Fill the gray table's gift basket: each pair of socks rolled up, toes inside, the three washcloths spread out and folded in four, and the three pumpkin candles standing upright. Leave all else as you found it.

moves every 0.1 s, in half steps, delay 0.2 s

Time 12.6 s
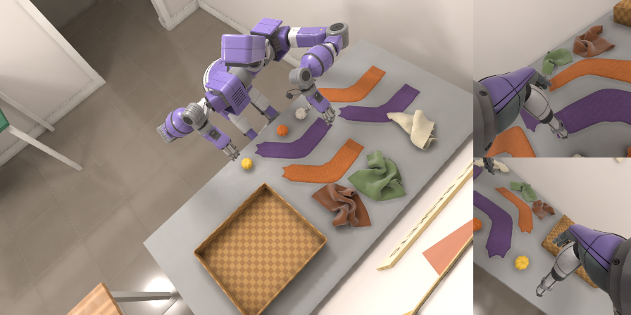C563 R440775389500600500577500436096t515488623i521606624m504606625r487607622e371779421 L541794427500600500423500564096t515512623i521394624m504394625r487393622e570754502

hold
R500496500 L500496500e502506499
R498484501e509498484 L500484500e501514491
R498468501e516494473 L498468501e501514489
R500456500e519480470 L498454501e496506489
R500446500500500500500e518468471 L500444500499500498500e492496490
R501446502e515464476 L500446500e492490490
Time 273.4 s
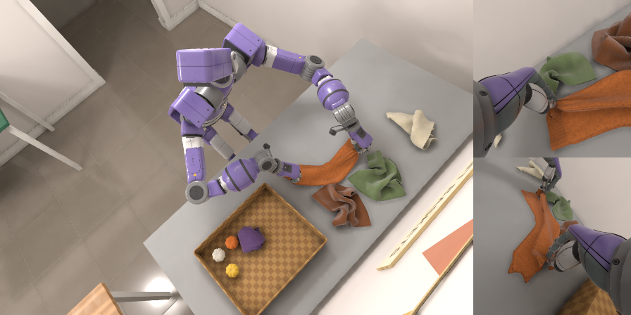C563 R506817367500600500599500487000t516546622i523557625m504554624r488551622e413773340 L581817392500600500423500564000t513451621i518446625m504447624r488451622e540773479

R493522523 L493524523
R492522522 L492522522
R492520522 L492520522
R494518519 L493516517
R496512512 L496514514
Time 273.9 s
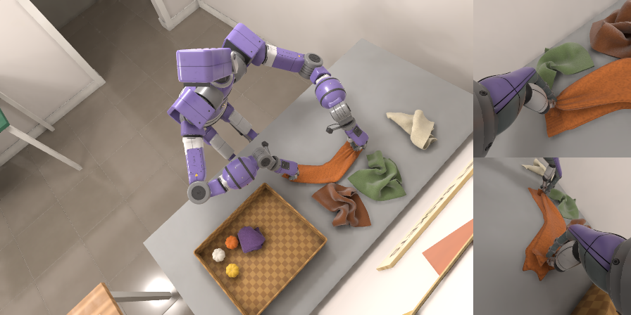C563 R504823373500600500599500486000t516546622i523557625m504554624r488551622e412776342 L579822398500600500423500564000t513451621i518446625m504447624r488451622e539777486

R498508507 L499508509
R499504503 L499504504
hold
hold
hold
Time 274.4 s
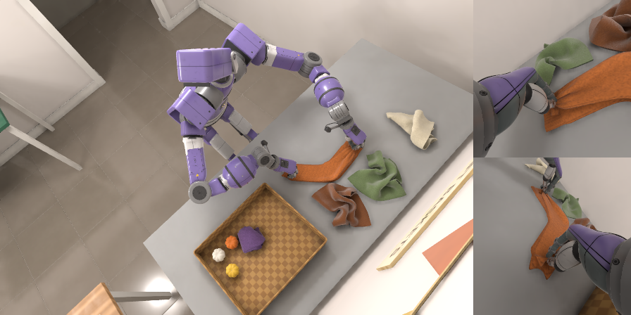C563 R503825376500600500599500487000t516546622i523557625m504554624r488551622e412778343 L579825400500600500423500564000t513451621i518446625m504447624r488451622e539778489

hold
R498502501t502518492i497486495m501494498 L500502500t505485493i501515494m500505498r500499500
R496504501t501507497i498492497m501499499r500503500 L500504500t503496498i502509496m500501499r500496500
R494506500t500493501i498500499m500504500r500508500 L500508500t502510502i502498499m500495501r500492500
R494504500t499490502i499501500m500504501 Lt502512503i501497500r500493500
R496502501t499484502i499506500m500509501r500509500 L499504498t502517504i501490501m500491502r500491500
R496500501t500490502i500504501m500504501r500504500 Lt501508502i501493501m500496501r500495500
R496500501t500491501i500507500m500507500r500507500 Lt500509501i502488500m500493500r500492500
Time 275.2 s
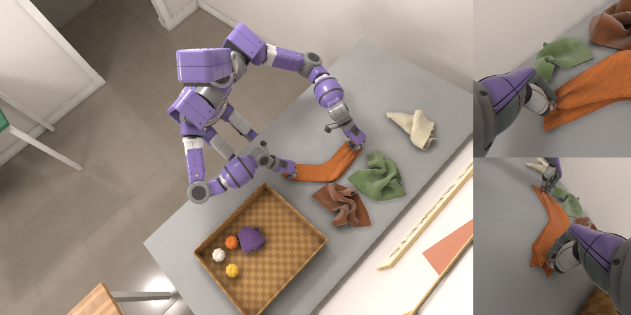C563 R502826376500600500599500487002t515541623i521557625m504557625r488558622e411779343 L579826401500600500423500564000t514459622i520445624m504443625r488444622e538779489

R494500500t500498500i500502500m500502500r500503500 Lt500502500i501496500m500498500r500497500
R494500500t500495500i500506500m500506500r500506500 Lt500507500i500495500m500494500r500493500
R494500500t500499500i500502500m500501500r500502500 Lt500503500i499500500m500498500r500498500
Rt500494500i500507500m500506500r500506500 Lt500508500i499495500m500493500r500493500
R496500501t500498500i500502500m500502500r500502500 Lt500502500i500499500m500498500r500498500
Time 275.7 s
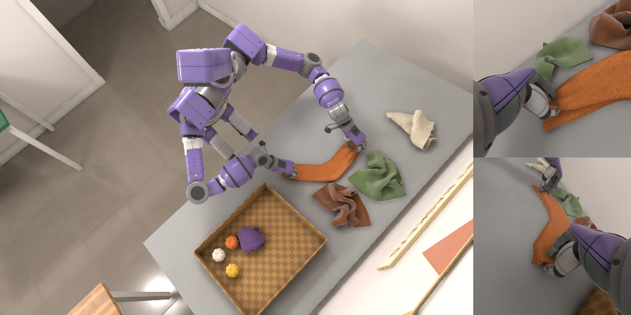C563 R501826376500600500599500487022t515528624i521565625m504565625r488566622e410778343 L579826400500600500423500564021t515470624i522433625m504435626r488435622e538779489

R496500501t500494500i500505500m500506500r500505500 Lt500507500i500494500m500493500r500494500
Li500495500r500495500
Rm500503500
Lm500498500
hold
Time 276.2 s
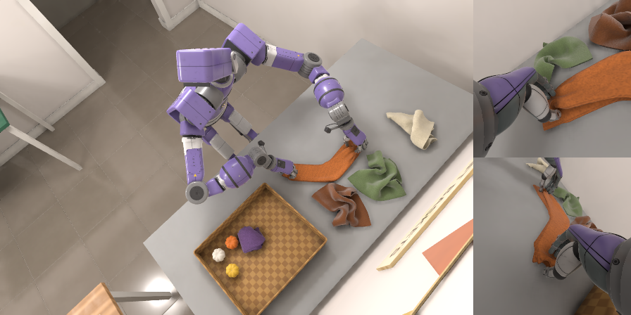C563 R500826376500600500599500486035t515522624i521572625m504572625r488573622e409778343 L579826400500600500423500564037t515479624i521427625m504427625r488427622e538779489

Lt500502500i500498500m500498500r500498500
Lt500504500i500497500m500497500r500497500
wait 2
Lt500502500i500498500m500498500r500498500
Lt500503500i500497500m500497500r500497500
Li500497500
hold
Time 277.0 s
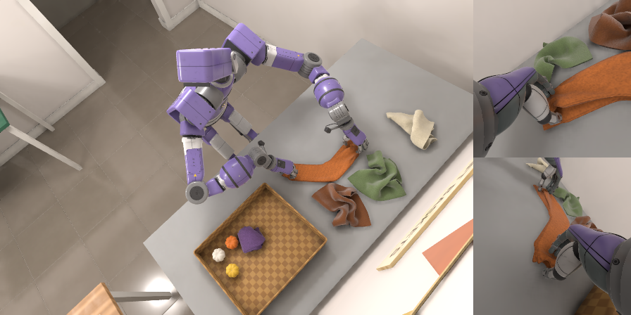C563 R500826376500600500599500487037t515521624i521573625m504573625r487573622e409778343 L579826400500600500423500564047t515484624i521423625m504422626r487422622e538779489

hold
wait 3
R498494501 L500492500
R497486499 L501482502e508486506
R499478498 L503468509
R500474500 L509462520500502500500
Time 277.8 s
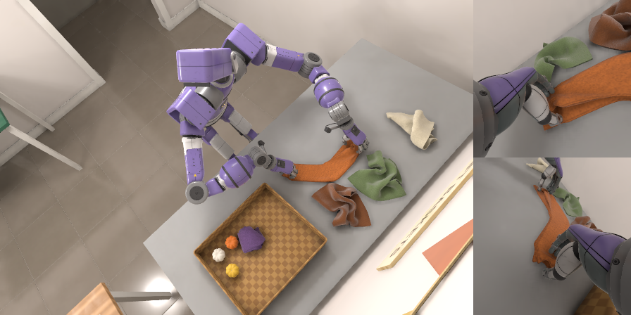C563 R500825376500600500599500487037t515521624i521573625m504573625r487573622e409778343 L579825400500600500423500564052t514487624i521420625m504420626r487420622e538779489

R498474501499500498500 L515456533
R498480501 L522456545501502502500
R498486501499500498500 L527458554501504502500
R497492499499500498500 L529464562
R497494499499500498500 L530468564500504500500
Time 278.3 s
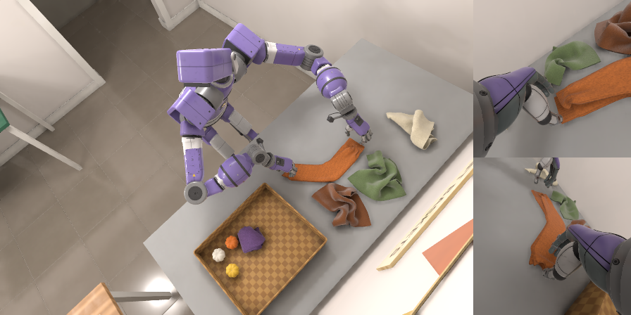C563 R499819376501600500599499486037t515521624i521573625m504573625r487573622e409776342 L582815408500600500424500565052t514487624i521420625m504420626r487420622e541773495

R497494499499500498500 L531468566
R498494501501500496500 L531466566500504500500
R498494501 L531466566
R496494501499500498500 L532466565500504500500e496470546
R497494499499500498500 L532466565
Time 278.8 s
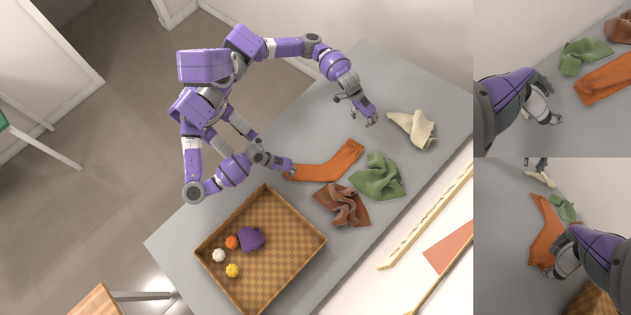C563 R499818376504600500599496486037t515521624i521573625m504573625r487573622e408775341 L590806425500600500426500568052t514487624i521420625m504420626r487419622e541768508

R497496499499500498500 L531466566501504502500
R497496499499500498500 L530468564
R498494501499500498500 L527470556500502500500
R498494501499500498500 L523476549500502500500
R497496499499500498500 L516482535
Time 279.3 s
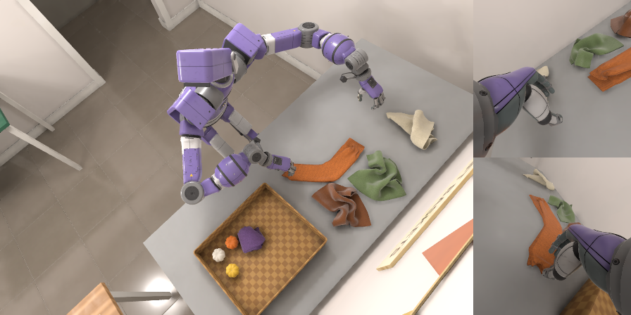C563 R498816376505600499599494487037t515521624i521573625m504573625r487573622e406775341 L598797442500600500428500570052t514487624i521420625m504420626r487419622e539762519

L512488523
R500500500 L506494511
hold
hold
hold
